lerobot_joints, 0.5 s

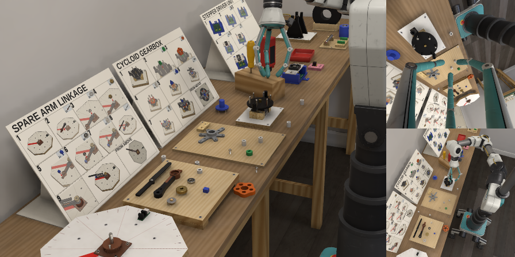R joints 58 64 -48 121 -78 92 110, 362 -147 177, -11 39 -91, -54 75 39, 37, tips 0 -25 200, 22 12 200, -22 12 200. Torso joints 339. Camera -207 1316 770, 46 -77 -44, -87 -48 -6
{"j1.pos": 58.4, "j2.pos": 63.7, "j3.pos": -48.1, "j4.pos": 121.4, "j5.pos": -78.2, "j6.pos": 91.9, "j7.pos": 110.1, "grip.pos": 21, "thumb_x.pos": 0.0, "thumb_y.pos": -24.8, "thumb_z.pos": 199.8, "index_x.pos": 21.6, "index_y.pos": 12.0, "index_z.pos": 199.8, "middle_x.pos": -21.6, "middle_y.pos": 12.0, "middle_z.pos": 199.8, "t1.pos": 339.1}

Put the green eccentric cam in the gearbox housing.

{"j1.pos": 76.7, "j2.pos": 46.0, "j3.pos": -65.4, "j4.pos": 121.3, "j5.pos": -83.8, "j6.pos": 97.5, "j7.pos": 104.7, "grip.pos": 21, "thumb_x.pos": 0.0, "thumb_y.pos": -24.8, "thumb_z.pos": 199.8, "index_x.pos": 21.2, "index_y.pos": 12.0, "index_z.pos": 199.3, "middle_x.pos": -21.2, "middle_y.pos": 12.0, "middle_z.pos": 199.3, "t1.pos": 338.8}
